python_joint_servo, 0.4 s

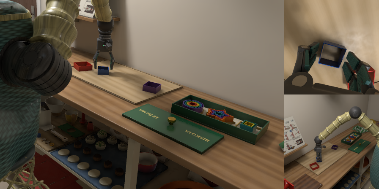R joints 138 -15 14 92 3 -44 163, 773 41 53, 0 0 -100, -58 82 0, 74. Torso joints 566. Base. Camera -545 -835 533, 84 40 -37, 46 -88 9
arm.servo_j([2.410, -0.269, 0.238, 1.598, 0.052, -0.772, 2.846])
arm.gripper.move(0.074)
torso.move(0.566)
base.move(0.000, 0.000, 0.000)

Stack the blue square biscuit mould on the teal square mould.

arm.servo_j([2.388, -0.276, 0.232, 1.599, 0.057, -0.748, 2.843])
